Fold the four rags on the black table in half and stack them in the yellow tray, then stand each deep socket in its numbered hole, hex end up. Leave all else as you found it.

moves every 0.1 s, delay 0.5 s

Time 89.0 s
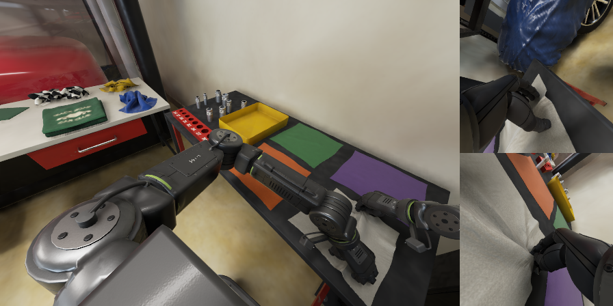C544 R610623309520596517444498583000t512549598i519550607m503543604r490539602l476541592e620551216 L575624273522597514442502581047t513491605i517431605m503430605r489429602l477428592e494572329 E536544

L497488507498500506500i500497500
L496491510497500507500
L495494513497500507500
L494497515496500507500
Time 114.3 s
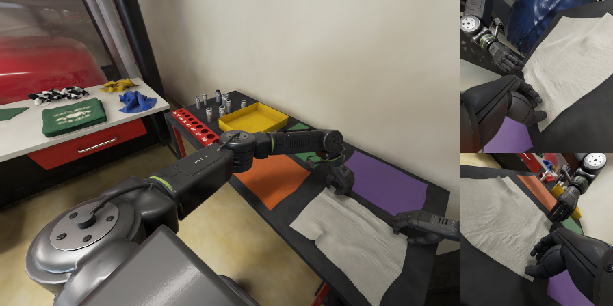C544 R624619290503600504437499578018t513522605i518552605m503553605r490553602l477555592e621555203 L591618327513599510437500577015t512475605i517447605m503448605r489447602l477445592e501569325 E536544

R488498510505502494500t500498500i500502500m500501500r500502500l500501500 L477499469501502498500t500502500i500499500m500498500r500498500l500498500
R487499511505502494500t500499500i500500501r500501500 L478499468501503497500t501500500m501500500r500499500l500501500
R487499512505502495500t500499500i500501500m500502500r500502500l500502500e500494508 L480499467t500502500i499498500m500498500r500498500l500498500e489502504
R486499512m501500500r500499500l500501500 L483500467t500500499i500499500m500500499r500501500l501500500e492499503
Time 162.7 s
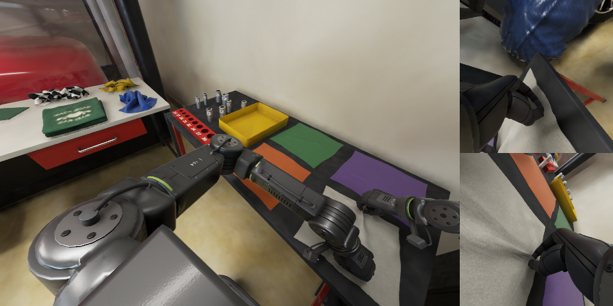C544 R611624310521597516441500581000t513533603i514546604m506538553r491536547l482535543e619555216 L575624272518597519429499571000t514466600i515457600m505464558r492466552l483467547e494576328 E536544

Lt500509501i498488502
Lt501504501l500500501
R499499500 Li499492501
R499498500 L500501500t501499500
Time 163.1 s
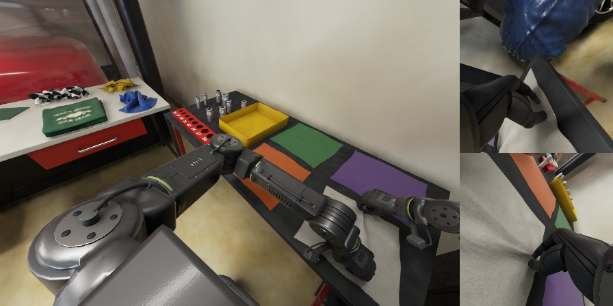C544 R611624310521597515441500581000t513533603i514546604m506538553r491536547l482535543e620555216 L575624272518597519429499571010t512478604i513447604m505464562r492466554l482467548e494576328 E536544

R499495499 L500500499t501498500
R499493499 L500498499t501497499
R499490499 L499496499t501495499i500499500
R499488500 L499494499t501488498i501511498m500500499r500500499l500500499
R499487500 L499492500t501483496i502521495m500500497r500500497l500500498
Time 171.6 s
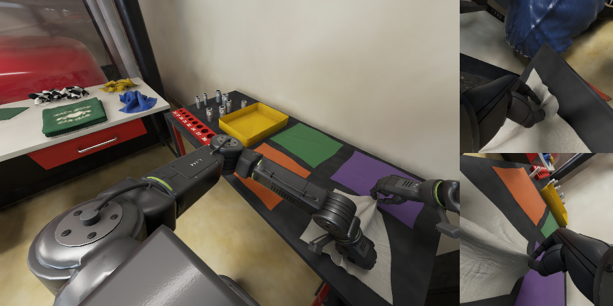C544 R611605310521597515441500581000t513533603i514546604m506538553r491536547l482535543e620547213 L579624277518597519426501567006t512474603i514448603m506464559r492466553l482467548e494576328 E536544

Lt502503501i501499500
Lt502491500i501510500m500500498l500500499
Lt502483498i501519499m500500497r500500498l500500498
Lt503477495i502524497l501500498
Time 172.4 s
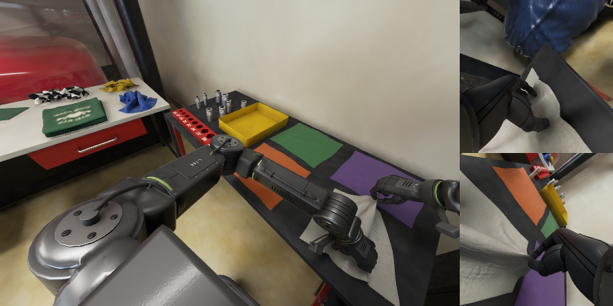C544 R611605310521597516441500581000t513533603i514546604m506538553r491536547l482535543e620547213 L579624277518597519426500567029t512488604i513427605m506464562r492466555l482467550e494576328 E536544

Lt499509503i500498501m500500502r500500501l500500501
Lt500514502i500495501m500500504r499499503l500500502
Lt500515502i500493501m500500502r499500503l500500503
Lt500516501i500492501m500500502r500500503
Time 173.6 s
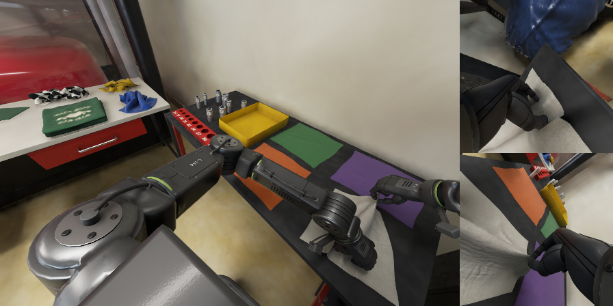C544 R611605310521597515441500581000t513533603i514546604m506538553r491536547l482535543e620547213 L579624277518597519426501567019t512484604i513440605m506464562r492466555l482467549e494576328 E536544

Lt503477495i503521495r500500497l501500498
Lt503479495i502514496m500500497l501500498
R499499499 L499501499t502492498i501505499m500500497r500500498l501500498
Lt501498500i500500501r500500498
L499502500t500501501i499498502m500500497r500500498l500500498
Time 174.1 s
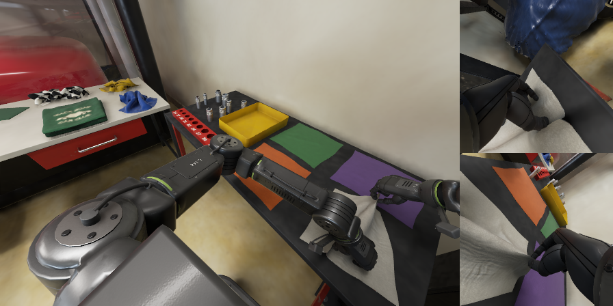C544 R611605310521597516441500581000t513533603i514546604m506538553r491536547l482535543e620547213 L579624277518597519426501567022t511485604i512438605m506464562r492466555l482467550e494576328 E536544

Lt500502502i499497502r500500498
Lt500503502i499496502m500499498r500499498
Li499495502m500499500r500499499l500499499
Lt500504502m500500502r500499500l500499500
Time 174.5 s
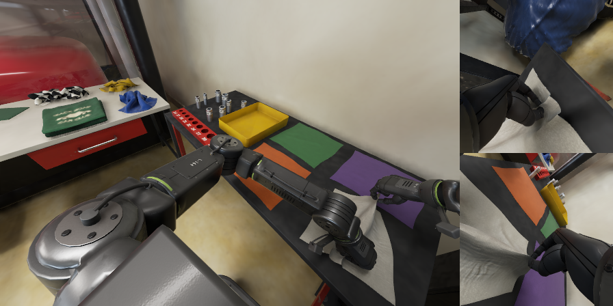C544 R611605310521597515441500581000t513533603i514546604m506538553r491536547l482535543e620547213 L579624277518597519426500567000t513468601i515455601m506464558r492466552l483467547e494576328 E536544

Li499495502r500500501l500500501
Lt500507502i499492502r500500503
L499502501t500510502i499490502m500500502r500500503
Lt500511502i499489502l501502503
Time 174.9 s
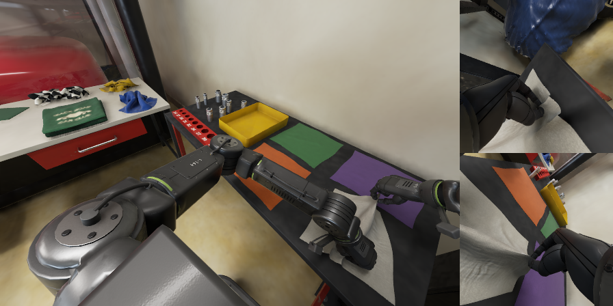C544 R611605310521597516441500581000t513533603i514546604m506538553r491536547l482535543e620547213 L579624277518597519426501567000t513468602i514454603m506463555r492466550l482467545e494576328 E536544

Lt500513502i498488502r500500502
Lt500513502i498488502m499500502
Lt501512502i498488502r500500502l500500501
Lt502512502i499489502
Lt501505501i499496501m500500502
L499502500t501497500i500501500m500500502l500499501
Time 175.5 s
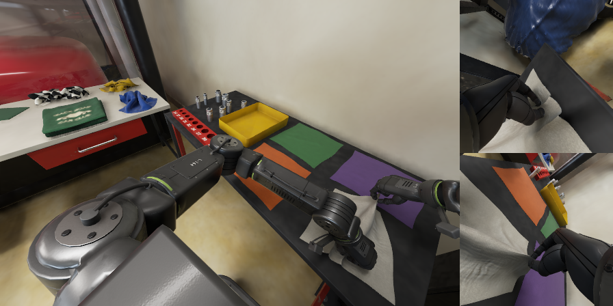C544 R611605310521597515441500581000t513533603i514546604m506538553r491536547l482535543e620547213 L579624277518597519426501567001t512470603i514451604m506463558r492466553l482467547e494576328 E536544

Lt502490498i501508498m501500500r500500499l500499499
Lt502484496i502514496m500500497r500500498
Rt501511496 Lt503480494i503518494l501500498
Lt503481493i502513495m500500497r500500498l501500498
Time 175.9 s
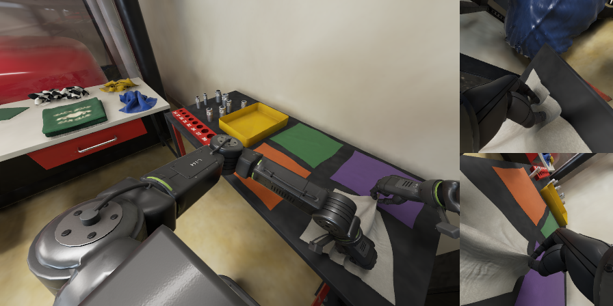C544 R611605310521597516441500581000t513533603i514546604m506538553r491536547l482535543e620547213 L579624277518597519426501567011t512477604i513444605m505463560r492466555l482468549e494576328 E536544

L499501499t502488496m500500497r500500498
Lt502491497i501506498r500500498l500500498
L499502500t502493498i501504499m500500497r500500498l500500498
Lt501496499i500502500r500500498
Lt502498500i500500501m500500498r500500498l500499498
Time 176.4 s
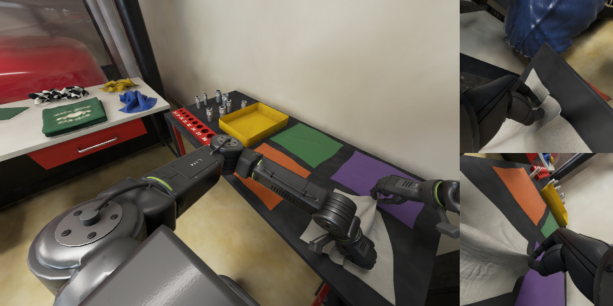C544 R611605310521597515441500581000t513533603i514546604m506538553r491536547l482535543e620547213 L579624277518597519426500567000t512467602i514455602m505464559r492466553l482467548e494576328 E536544

Lt501500500i499498501m500499499l500499499
L499502500t501501501i499497502m500499501r499499499
Lt501502501i499496502m500500502r499499500l500499501
Lm500500503r500500502l500500502
Lt501497500i500499500m500501503
Lt502492498i501504499m500500501r500500501
Lt502489496i501508497m500500499r500499498l500499499
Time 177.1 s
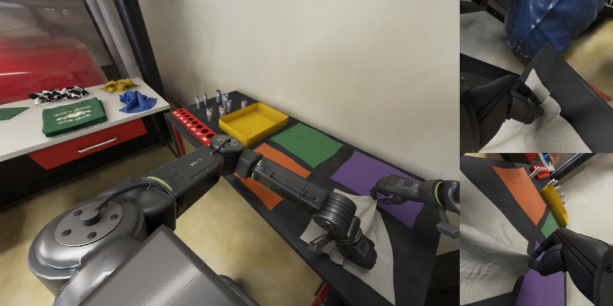C544 R611605310521597516441500581000t513533603i514546604m506538553r491536547l482535543e620547213 L579624277518597519426501567000t512467603i514454603m506463554r492466549l482466544e494576328 E536544

Lt502489496m500500497
Li501509497l500499498
Lm500500498r500499498
Lt502488496m500499498l500500498
hold
Li502509496
Lr500500499
hold
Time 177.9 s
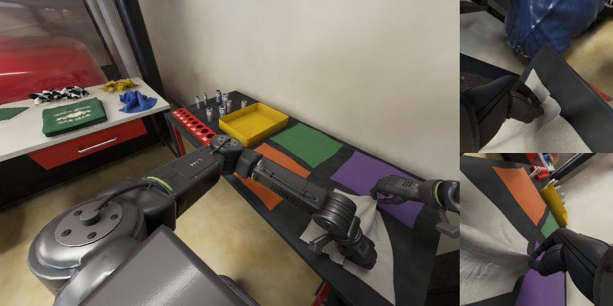C544 R611605310521597515441500581000t513533603i514546604m506538553r491536547l482535543e620547213 L579624277518597519426501567000t512467603i514455604m506463555r492465549l482465544e494576328 E536544

hold
L499500500i501510496
hold
L499498500t502488495
L499496500
L498493499
L498491499t502492497i501506498
L498489499t501496499i500502500
L498489499m500500501r500500501l500500501
L498489499
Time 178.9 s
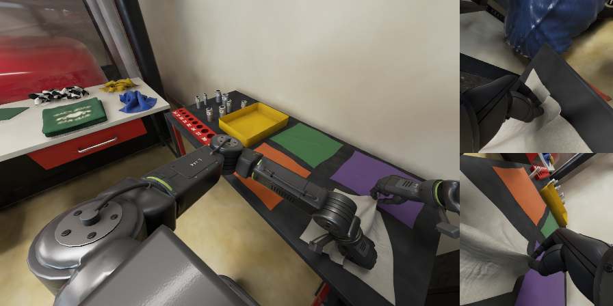C544 R611605310521597515441500581000t513533603i514546604m506538553r491536547l482535543e620547213 L579624277518597519426501567000t512467604i514455604m506462553r492464547l482465543e494576328 E536544

L498489499t501495499
L498489499i500503499m500500501l501500501
L498489499i501504499
L499490499r500501501
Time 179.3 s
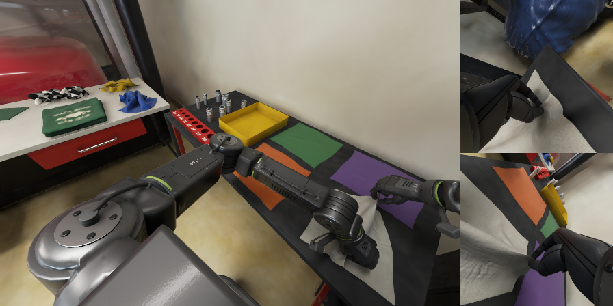C544 R611605310521597515441500581000t513533603i514546604m506538553r491536547l482535543e620547213 L579622277518597519426501567000t512467604i514454604m506462553r492464547l482465543e494575328 E536544

L499491499t502495498
L499493499t501494498
L498494500
hold
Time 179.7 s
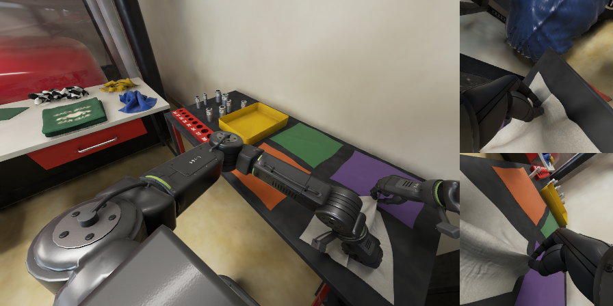C544 R611605310521597515441500581000t513533603i514546604m506538553r491536547l482535543e620547213 L578618277518597519426501567000t512466604i514454605m506462554r492464548l482465544e494573329 E536544

hold
hold
hold
hold
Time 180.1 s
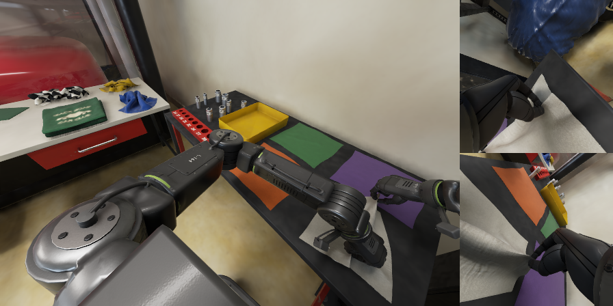C544 R611605310521597515441500581000t513533603i514546604m506538553r491536547l482535543e620547213 L578616277518597519426501567000t512467604i514454605m506462554r492465549l482465544e494572329 E536544

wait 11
R499498500 L499497499
R499496500 L498493500
R500493500500499500500 L497489500500501500500
R500490501 L497484501500502500500i500505498
R500487501 L496480501500503500500
R501484502500499500500 L496476501500503500500
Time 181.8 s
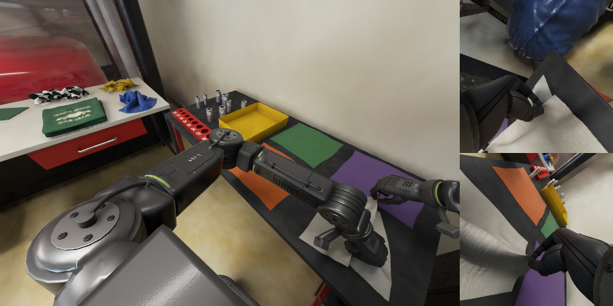C544 R611605310521597515441500581000t513533603i514546604m506538553r491536547l482535543e620547213 L578615277518597519426501567000t512466604i514454605m506462554r492465549l482465544e494571329 E536544

R501482502 L496475502500503500500
R501481503500498500500 L496474503500503500500
R501481503 L497473504500503500500
R501482504500498499500 L497473504
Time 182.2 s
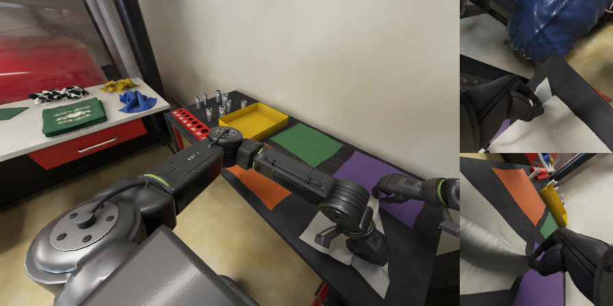C544 R611603310520597516441500581000t513533603i514546604m506538553r491536547l482535543e620547213 L578611277518597519427501568000t511466604i514454605m506462555r492465549l482465544e494570330 E536544

R501482504 L497473505500503500500
R502482505 L497474506
R502482505500499500500 L498474507500503500500
R502482506 L499475508
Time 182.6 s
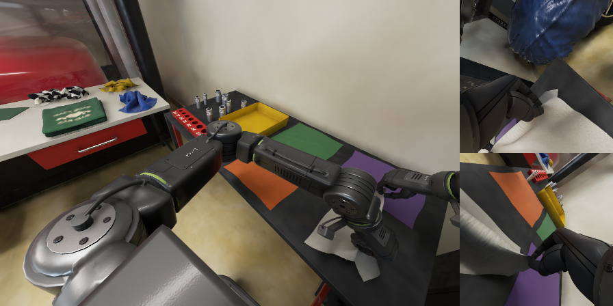C544 R612598311520597516440500580000t513533603i514546604m506538553r491536547l482535543e619545213 L577604278519597518429501570000t511466604i514454605m506462555r492465549l482465544e494566331 E536544

R502482506500499500500 L500475509501503500500e500484501
R501481507 L500475509
R502479508 L500476509500503500500
R502477509 L500476510
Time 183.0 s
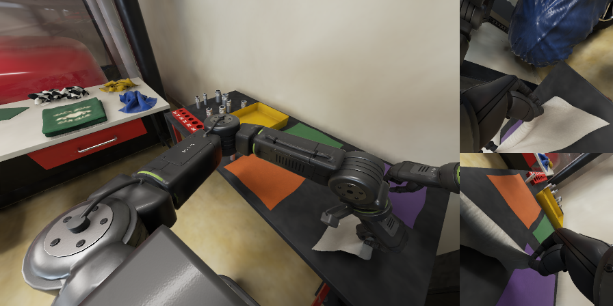C544 R612593312520597516439500579000t513533603i514546604m506538553r491536547l482535543e619544214 L577596279519597518431500572000t511466604i514454605m506462555r492465549l482465544e493561332 E536544

R502477510e495489512 L500477511500502500500
R502477510500499500500 L500476511500502500500
R502476510 L500476512
R502477509 L500476511500502500500
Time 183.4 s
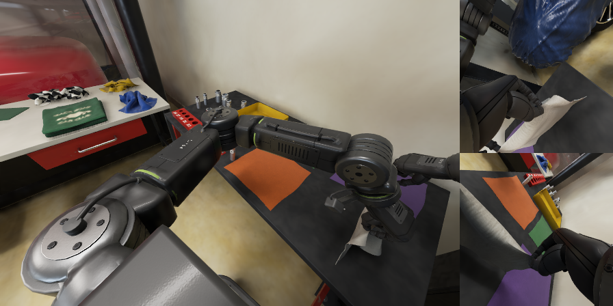C544 R613588314520597516438500578000t513534603i514546604m506538553r491536547l482535543e619543216 L577588282519597518433500574000t511466604i514454605m506462555r492465549l482465544e493557332 E536544

R502478508 L501478510
R502481507 L500480509500502500500
R501485506 L500484507
R501488504 L500488505
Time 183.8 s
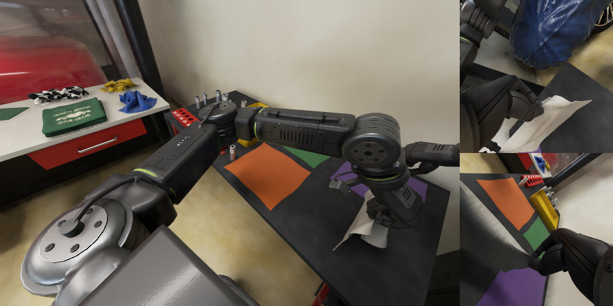C544 R615580317520597516438500578000t513534603i514546604m506538553r491536547l482535543e617539219 L577581285520597517435500576000t511466604i514454605m506462555r492465549l482465544e492554333 E536544

L500492503
hold
R499498500
hold
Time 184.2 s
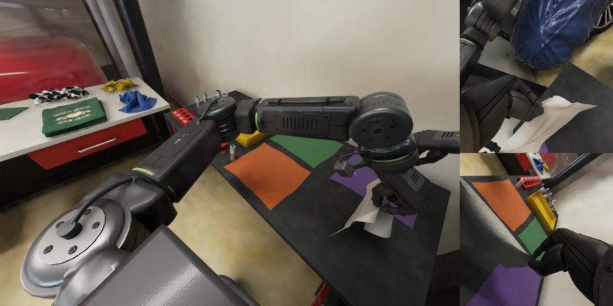C544 R616574320520597516437500578000t513534603i514546604m506538553r491536547l482535543e616537222 L578574289520597516436500577000t511466604i514454605m506462555r492465549l482465544e492551333 E536544

Rt501511496
hold
hold
hold
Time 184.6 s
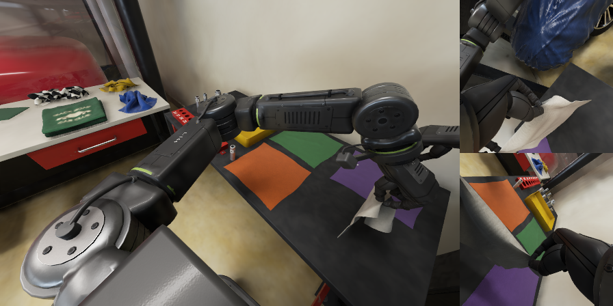C544 R616572321520597516437500578000t513534603i514546604m506538553r491536547l482535543e615536224 L578572290520597516437500577000t511466604i514454605m506462555r492465549l482465544e492549332 E536544

Ri502489496
hold
hold
Rt501512496
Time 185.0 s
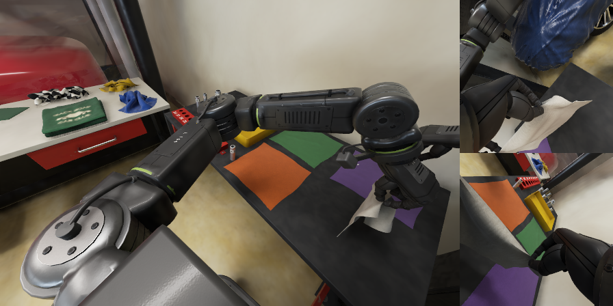C544 R616572321520597516437500578000t513534603i514546604m506538553r491536547l482535543e615536224 L578572290520597516437500577000t511466604i514454605m506462555r492465549l482465544e492549332 E536544

hold
Ri502489495
Rt501512495i502488495
hold
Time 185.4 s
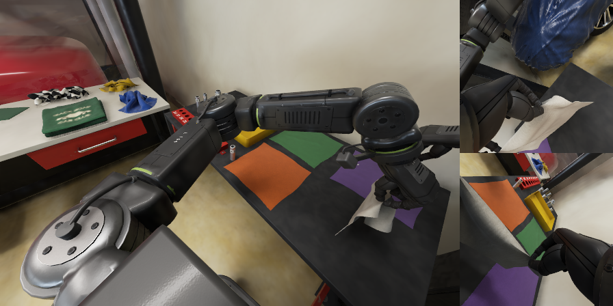C544 R616572321520597516437500578000t513534603i514546604m506538553r491536547l482535543e615536224 L578572290520597516437500577000t511466604i514454605m506462555r492465549l482465544e492549332 E536544

hold
R498499500
hold
hold
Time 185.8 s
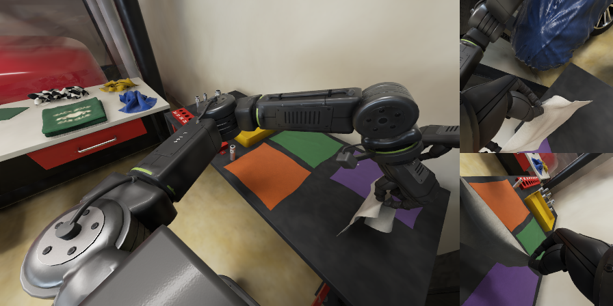C544 R616572321520597516437500578000t513534604i514546605m506538553r491536547l482535543e615536224 L578572290520597516437500577000t511466604i514454605m506462555r492465549l482465544e492549332 E536544

hold
hold
hold
hold
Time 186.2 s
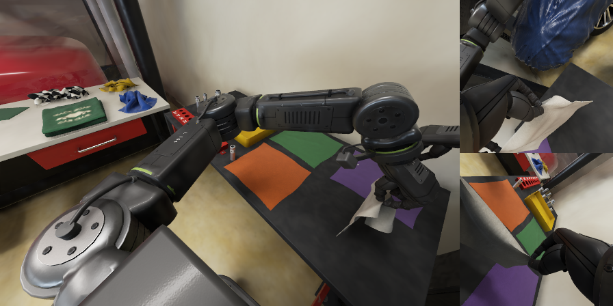C544 R616572321520597516437500578000t513534604i514546604m506538553r491536547l482535543e615536224 L578572290520597516437500577000t511466604i514454605m506462555r492465549l482465544e492549332 E536544

hold
hold
hold
hold
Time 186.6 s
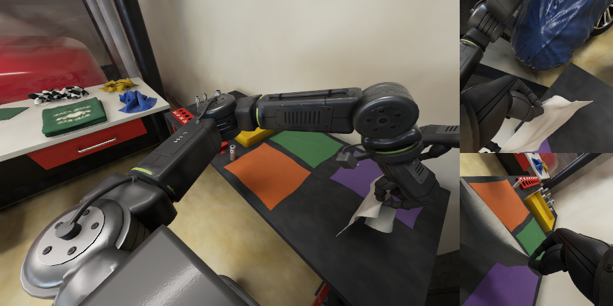C544 R616572321520597516437500578000t513534604i514546604m506538553r491536547l482535543e615536224 L578572290520597516437500577000t511466604i514454605m506462555r492465549l482465544e492549332 E536544

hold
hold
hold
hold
